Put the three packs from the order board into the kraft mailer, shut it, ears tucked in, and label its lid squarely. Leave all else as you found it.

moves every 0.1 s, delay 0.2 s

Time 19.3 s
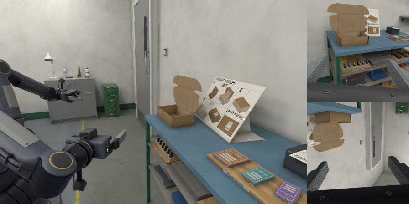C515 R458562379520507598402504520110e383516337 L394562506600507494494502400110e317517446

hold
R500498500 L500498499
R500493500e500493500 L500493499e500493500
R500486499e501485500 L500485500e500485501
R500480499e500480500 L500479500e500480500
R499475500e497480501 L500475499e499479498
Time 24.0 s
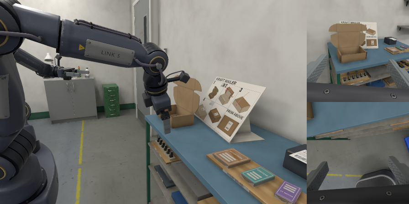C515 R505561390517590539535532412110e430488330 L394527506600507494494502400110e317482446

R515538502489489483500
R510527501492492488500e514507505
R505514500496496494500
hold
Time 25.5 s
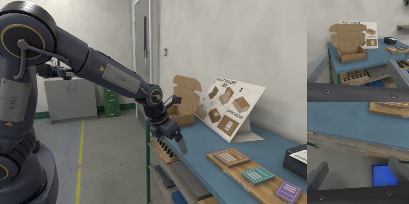C515 R514582391538589527559500419110e439491333 L394527506600507494494502400110e317482446

B530508482
R501500501500500500500 B541511475
B550513469
R500500501 B555515465
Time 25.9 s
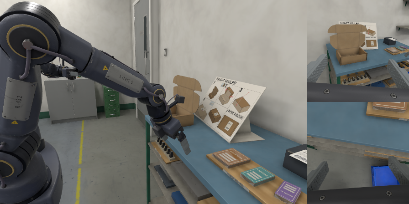C515 R520582392539588526556500417110e443491338 L404527512599507490490502401110e328482457

B560516461
B561516461
B562516461
B557515465
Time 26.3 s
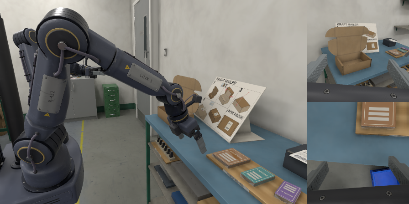C515 R539582394542588521545500411110e455491349 L439527527597507478478502403110e353482480

B549513469
B541511473
B530508481
B519505488
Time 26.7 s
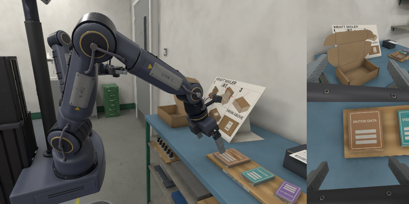C515 R554582394543589517536500407110e465491357 L468528536595507468468501405110e378482497

hold
hold
R500500499 B500500500
R509507502500499499500
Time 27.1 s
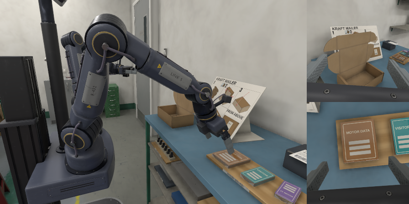C515 R557582393544588516534500406110e468491358 L474527537594507466466502406110e383482500

R519514506501499498500
R525518507502499497500
R526520506501499496500
R520519505501499497500
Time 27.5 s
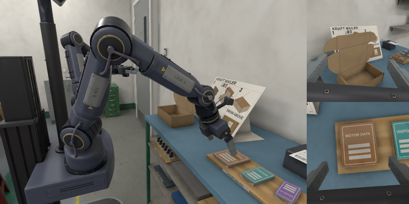C515 R564587395546587518535500406110e476495359 L474527537594507466466502406110e383482501

R513517504
R507515503
R505514503
R503508501
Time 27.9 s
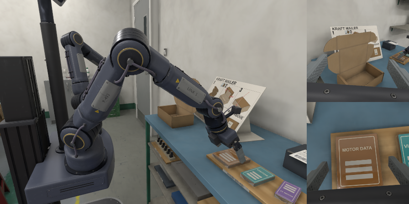C515 R571595397548586519536500407110e484500360 L474527537594507466466502406110e383482501

hold
hold
R499500500500500500460
R499500500500500500460
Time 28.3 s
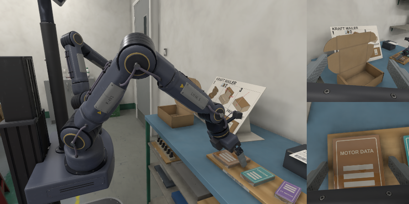C515 R572597397548586519536500407110e486501361 L474527537594507466466502406110e383482501

R499499500500500500460
hold
hold
R499499499500500500460
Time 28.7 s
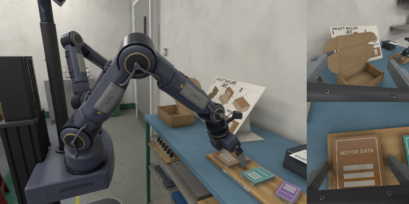C515 R572598397548586519536500407096e486501361 L474527537594507466466502406110e383482501

R499499499500500500490
R499499499500500500490
R499498500500500500490
R497488499
R496477499
R496471498500500499500
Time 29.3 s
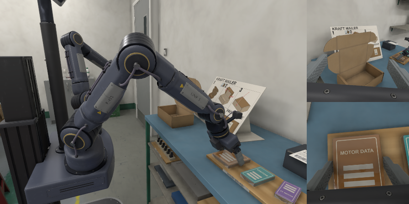C515 R572597397547586519536500407090e485501361 L474527537594507466466502406110e383482501

R496474498
R497483499
hold
hold
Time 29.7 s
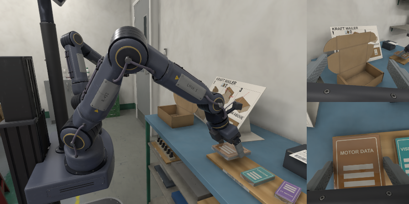C515 R570586396548586519536500407090e479497360 L474527537594507466466502406110e383482501

hold
hold
R493494509
R485490519
R478485529
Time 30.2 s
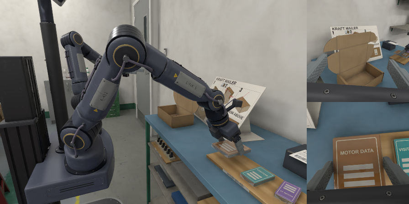C515 R570586397548586519536500407090e479496360 L474527537594507466466502406110e383482501

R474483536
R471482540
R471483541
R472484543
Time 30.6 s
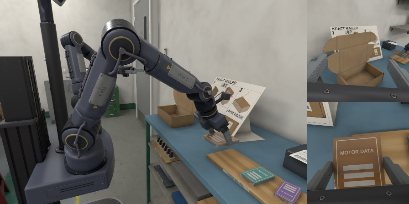C515 R561580410548586518536500407090e473491366 L474527537594507466466502406110e383482501

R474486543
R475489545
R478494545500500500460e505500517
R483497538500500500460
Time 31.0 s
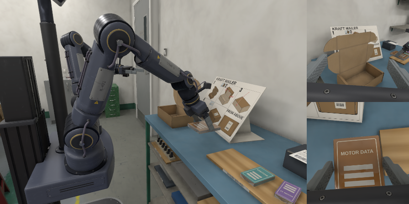C515 R548574432548586518536500407080e469488373 L474527537594507466466502406110e383482501

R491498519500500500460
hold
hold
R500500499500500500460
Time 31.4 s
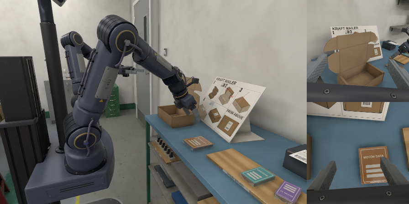C515 R544573442549586518536499407076e471488377 L474527538594507466466501406110e383483501

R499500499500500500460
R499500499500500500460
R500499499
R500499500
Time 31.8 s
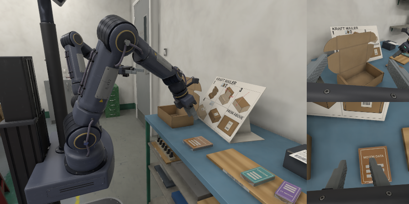C515 R544573442548586518536499407040e471488377 L474527538594507466466502406110e383483501

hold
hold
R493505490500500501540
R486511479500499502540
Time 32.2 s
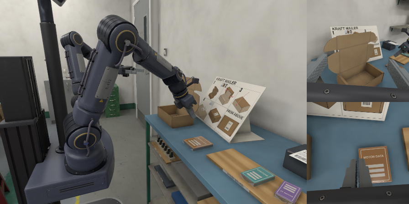C515 R544573442548586518536499407000e471488377 L474527538594507466466502406110e383483501

R479514469499499502540
R476517464499499503540
R480519471499499503540
R487519481500500502540
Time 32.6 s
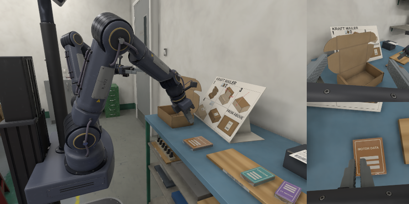C515 R537578432546587518537499407022e465486370 L474527537594507466466502406110e383483501

R493513491500500501540
R498503497500500500540
R499499500500500500538
R499499500
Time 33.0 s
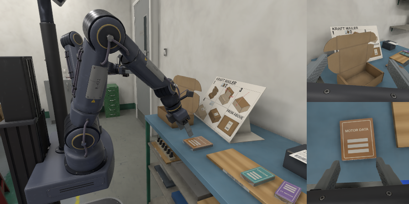C515 R533585425544588518537500407080e464486369 L474527537594507466466502406110e383483501

R500500500
R508506503500500499500
R518512507501500498500
R526518510501500497500
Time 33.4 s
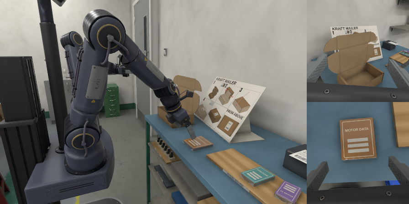C515 R533585425544588518537500407110e466487370 L474527537594507466466502406110e383483501

R529520510501500497500
R523520509501500497500
R514517505
R508516503
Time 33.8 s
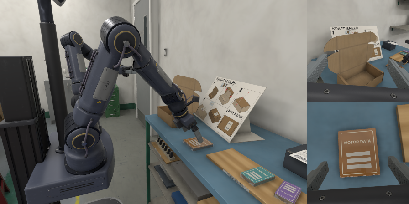C515 R545593430547586519537500407110e477491378 L474527538594507466466502406110e383483501

R507514502
R504509501
hold
hold
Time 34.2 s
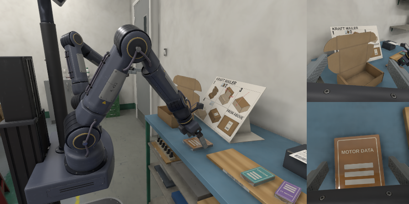C515 R549600431548586519537500407110e482494383 L474527538594507466466502406110e383483501

R499499499500500500460
R499500499500500500460
R500500499500500500460
hold
R499499499500500500460
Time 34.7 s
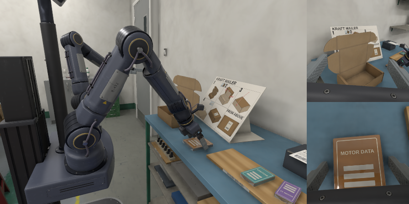C515 R549601431548586519537500407110e482494383 L474527538594507466466502406110e383483501

R499499500500500500460
R499498500500501500490
R498489499500500500490
R496478498500500500490
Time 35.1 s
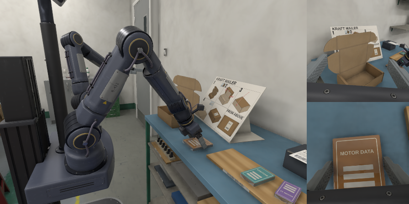C515 R549601431548586519537500407091e482494383 L474527537594507466466502406110e383483501

R495472498
R495472498
R497482499
hold
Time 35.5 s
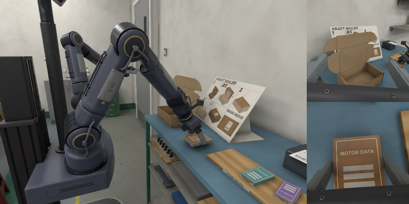C515 R547591431548586519537500407091e476491377 L474527537594507466466502406110e383483501

hold
hold
R499498499
hold
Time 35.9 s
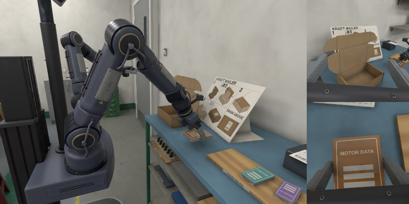C515 R547589431548586519537500407091e476490376 L474527537594507466466502406110e383483501

hold
R498492508
R495485518
R493479529
R491475536
R490474541
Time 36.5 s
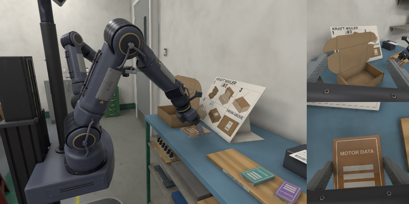C515 R545584438548586519537500407091e475490378 L474527537594507466466502406110e383483501

R490477541
R489482544501501499500e506503521
R489486546
R489491548
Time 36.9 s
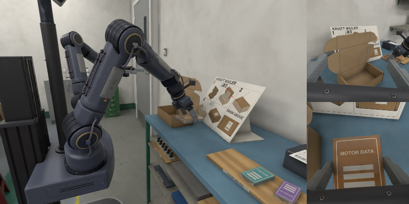C515 R541575456548586518536500407091e476490386 L474527538594507466466502406110e383483501

R489496546
R489499546
R488500548
R488501547
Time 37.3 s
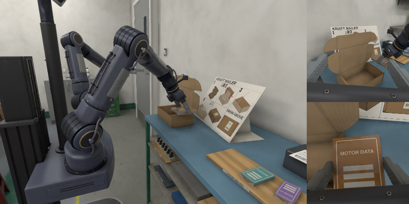C515 R537573478548586518536500407091e479493401 L474527538594507466466502406110e383483500

R489502547500500500500
R489504546
R489505544
R492504534501500499500
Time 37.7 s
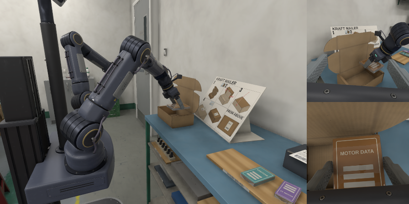C515 R532576501548586518535499406091e480500418 L474527538594507466466501406110e383483500

R494502524
R497500511
hold
hold
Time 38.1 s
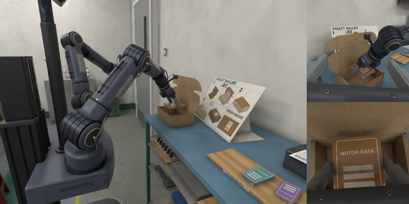C515 R530577510549586518535500406091e479505428 L474527538594507466466501406110e383483500

hold
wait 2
R500497499
R500497498
hold
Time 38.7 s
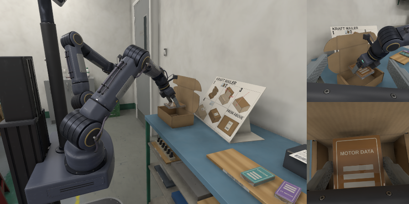C515 R530577510549586518535500406091e479505428 L474527538594507466466501406110e383483500

hold
hold
R499509496500501500500
R499520494
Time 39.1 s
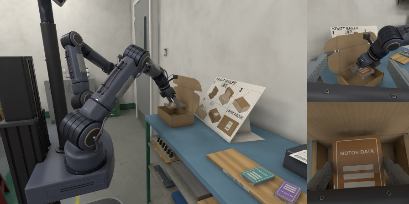C515 R530577510549586518535500406091e479505427 L474527538594507466466501406110e383483500

R500529495e507508503
R500533497
R499533498
R499528499
